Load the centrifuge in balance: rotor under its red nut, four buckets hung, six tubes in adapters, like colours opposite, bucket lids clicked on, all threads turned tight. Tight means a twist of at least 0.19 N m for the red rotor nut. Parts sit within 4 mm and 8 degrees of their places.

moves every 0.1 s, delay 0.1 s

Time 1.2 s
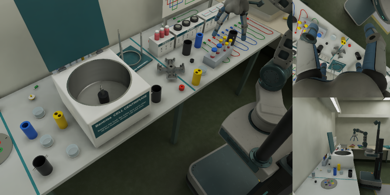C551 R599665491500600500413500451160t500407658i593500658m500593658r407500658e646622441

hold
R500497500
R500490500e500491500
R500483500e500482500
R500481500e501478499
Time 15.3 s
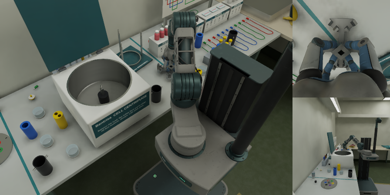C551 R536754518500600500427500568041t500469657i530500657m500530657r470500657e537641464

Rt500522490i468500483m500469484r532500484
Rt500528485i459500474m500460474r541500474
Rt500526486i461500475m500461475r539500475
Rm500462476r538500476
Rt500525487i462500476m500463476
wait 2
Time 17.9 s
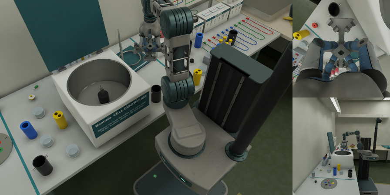C551 R501693491500600501431500573035t500473656i527500656m500527656r473500656e525615425

R456486466i462501476m500463476r538501476
R455491466500502500500t500525487i462501475m500462476r538501475
R456494466
R456496466500502501500
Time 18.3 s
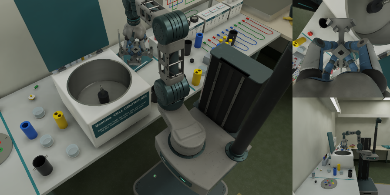C551 R482688477501600500433500575035t500473656i527500656m500527656r473500656e519614415

R456498466500502501500
R456499466499502500500i462501475r538501475e486500491
R456501466499502500500i462501475r538501475
R456504466i462501475r538501475
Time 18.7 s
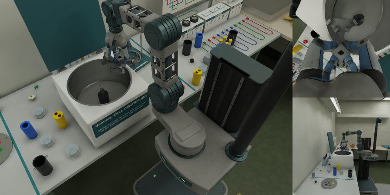C551 R461688460500600500436500577035t500473656i527500656m500527656r473500656e511614409

R456507466500501500500i462501475r538501475
R459511468500502500500i462501475r538501475
R468517475t500524487i462501475r538501475
R478522482500501501500i462502475r538502475
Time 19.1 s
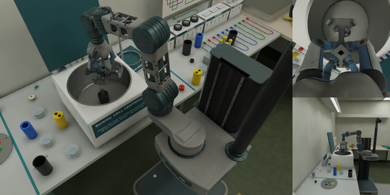C551 R445692448501600500438500578035t500473656i527500656m500527656r473500656e503614406

R489523491i462502475r538502475
R497520497i462502475r538502475
R501512500t500525487i461502475r538502475
Ri461502475r538502475
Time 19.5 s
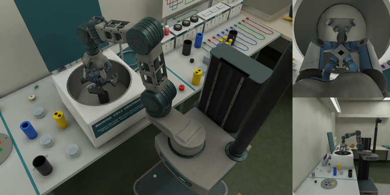C551 R441703445500600500438500579035t500473656i527500656m500527656r473500656e498615406

Ri461502475r538502475
Ri462502475r538502475
Ri462502475r538502475
Rt500524487i462502475r538502475
Ri462502475r538502475
Ri462502475r538502475
Ri462502475r538502475
Ri461502475r539502475
R500498500i461502475r539502475
R499499501i461502475r539502475
R499500502501499500500i461502475r539502475
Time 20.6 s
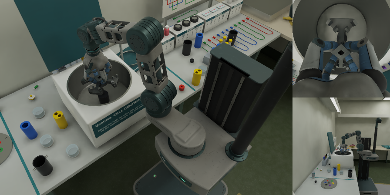C551 R441703445500600500438500579035t500473656i527500656m500527656r473500656e498615406

R499500502i461502475r538502475
R499500502501499500500i462502475r538502475
R499501501501499500500i462502475r538502475
R499503500i462502475r538502475
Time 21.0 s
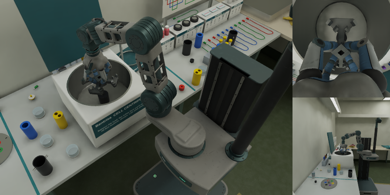C551 R441704446500600501437499578035t500473656i527500656m500527656r473500656e497615406

R500504500i461502475r539502475
R501503500i461502475r539502475
R501503500i461502475r539502475
R500503499i461502475r539502475
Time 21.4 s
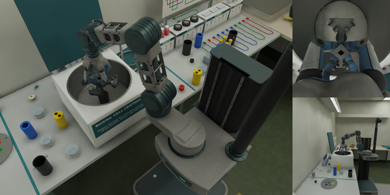C551 R441706446500600502437499577035t500473656i527500656m500527656r473500656e496615407

R500503500i461503475r539503475
R501503500i461503475r539503475
R501504500i462503475r538503475
R500504499i462503475r538503475
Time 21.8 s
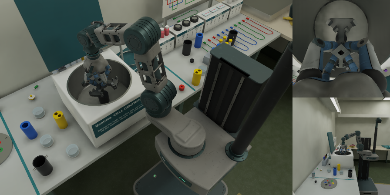C551 R441708446500600502437499578035t500473656i527500656m500527656r473500656e496616407

R500503499i462503475r539503475
R500503500i461503475r539503475
R501503500i461503475r539503475
R500503500i461503475r539503475
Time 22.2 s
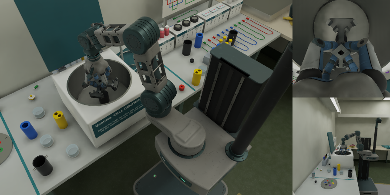C551 R441711446500600502437499578035t500473656i527500656m500527656r473500656e495616408

R500503500i461503475r539503475
R501504500i461503475r539503475
R501504500i461503475r539503475
R501504500t500524488i461503475r539503475
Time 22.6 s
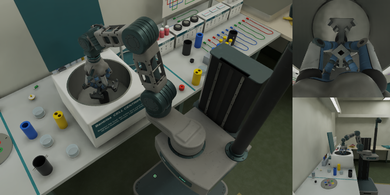C551 R440713446500600502437499577035t500473656i527500656m500527656r473500656e494616408

R501504500i461503475r539503475
R501503500i461503475r539503475
R501503500i462503475r538503475
R500503500i462503475r538503475
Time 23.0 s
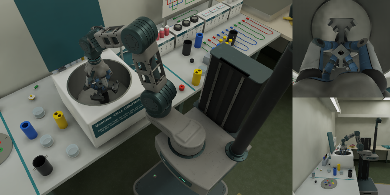C551 R440715446500600502437499577035t500473656i527500656m500527656r473500656e493617409

R500504500i462503475r538503475
R501504500i462503475r538503475
R501503499i462503475r538503475
R501503500i462503475r538503475
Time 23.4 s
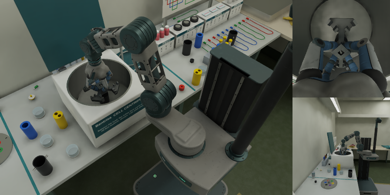C551 R440718446500600502437499578035t500473656i527500656m500527656r473500656e492617409

R500504500i462503475r538503475
R500504500i462503475r538503475
R501503500i462503475r538503475
R501503500i462503475r538503475
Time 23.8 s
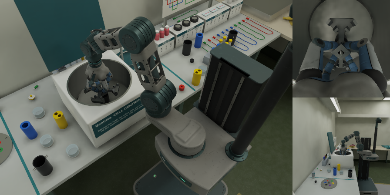C551 R440720446500600502437499578035t500473656i527500656m500527656r473500656e491617410

R501503500i462503475r538503475
R500504500i462503475m500462475r538503475
R500504500i462503475r538503475
R501503500i462503475r538503474
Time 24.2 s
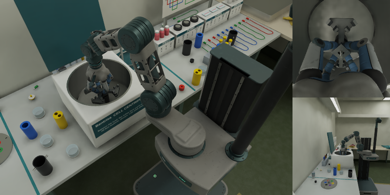C551 R440722446500600502437499578035t500473656i527500656m500527656r473500656e490618410

R501503499i462503475r539503474
R500498500i461503475r539503474
Ri461503475m500461475r539503474
Ri461503475r539503474
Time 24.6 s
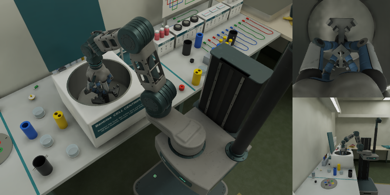C551 R440723446500600501437499578035t500473656i527500656m500527656r473500656e490618411

Ri461503475r539503474
Ri461503475r539503474
Ri461503475r539503474
R501500500t500520490i466503479m500466479r534503479
Rt500509496i485501493m500485493r515501493
Rt500499500i501500500m500501500r499500500
Rt500497500i503500500m500503500r497500500
Rt500496500i504500500m500504500r496500500
